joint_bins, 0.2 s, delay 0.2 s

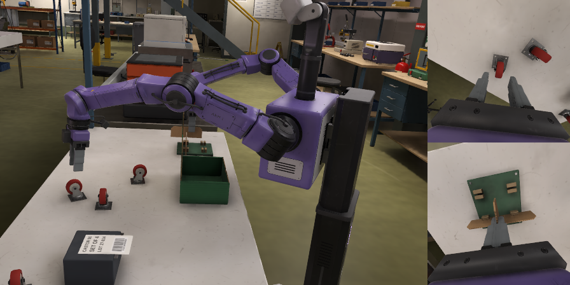R joints 124 29 44 85 -32 -82 31, 568 -191 99, 0 0 -100, -50 87 0, 2. L joints 120 19 8 47 1 -83 75, 658 409 116, 5 9 -99, -84 54 0, 44. Torso joints 664. Base. Camera -210 1257 626, 39 -86 -33, -90 -44 7

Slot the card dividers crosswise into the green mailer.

121 129 129 128 121 133 128 1 127 128 128 126 128 127 128 118 128 128 128 128
